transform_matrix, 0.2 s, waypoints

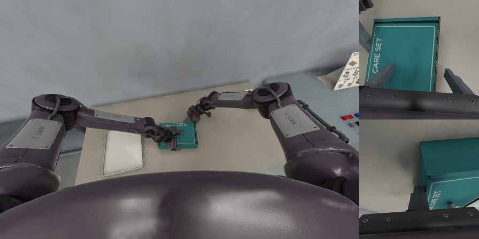R 544 -65 71, -8 57 -82, -100 -5 7, 0. L 408 -10 81, 20 -43 -88, -97 0 -22, 110. Base. Camera 124 -4 791, 52 -3 -85, -5 -100 0
right matrix: -0.001 -0.997 -0.080 0.544 -0.822 -0.045 0.568 -0.065 -0.570 0.066 -0.819 0.071; gripper: 0.000
left matrix: -0.099 -0.975 0.201 0.408 -0.905 0.003 -0.426 -0.010 0.415 -0.224 -0.882 0.081; gripper: 0.110
base: 0.000 0.000 0.000

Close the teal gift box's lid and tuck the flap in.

right matrix: -0.003 -0.997 -0.082 0.545 -0.822 -0.044 0.568 -0.102 -0.570 0.069 -0.819 0.133; gripper: 0.040
left matrix: -0.093 -0.978 0.188 0.416 -0.906 0.005 -0.423 0.018 0.413 -0.210 -0.886 0.131; gripper: 0.070
base: 0.000 0.001 0.000
